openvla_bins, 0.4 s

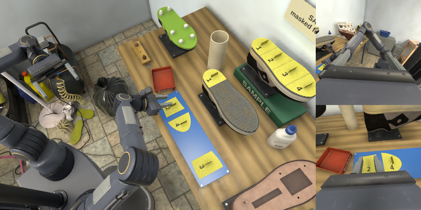R 41 -19 979, 80 -8 60, 43 77 -47, 32. L -339 -68 763, 66 69 -31, -75 58 -31, 110. Camera 941, -13 -46 -88

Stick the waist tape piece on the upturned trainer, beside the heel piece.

120 136 138 127 128 127 73 128 128 128 128 128 128 255
